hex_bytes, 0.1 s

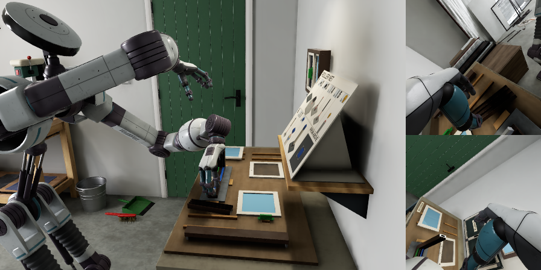R -26 208 1420, 49 87 -5, 54 -26 80, 119, tips 21 -14 152, 30 130 154, 6 130 155. L 18 546 1104, 15 98 -9, 40 2 92, 55, tips 21 -21 153, 30 -96 155, 6 -95 155. Base. Camera 653, -1 28 96, 100 4 0

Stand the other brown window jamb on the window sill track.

8008008008008008000008008008008008008008008008007FA7F77FF80F7FA8068A6800800800800800800800800800800800800
